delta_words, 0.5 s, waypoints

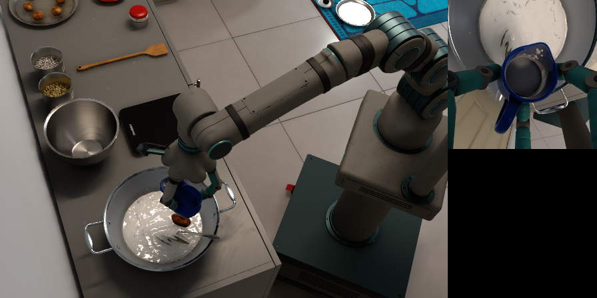R -5 1163 635, -7 99 -12, 56 14 82, 65, tips 0 -41 179, 38 24 178, -34 21 178. Camera 1347, 7 83 55, 100 -8 0

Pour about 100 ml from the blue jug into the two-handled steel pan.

R left 40 up 34 away 70 tipaway 9 ccw 6 tipleft 17 close 15t500524491i473482488m525485488
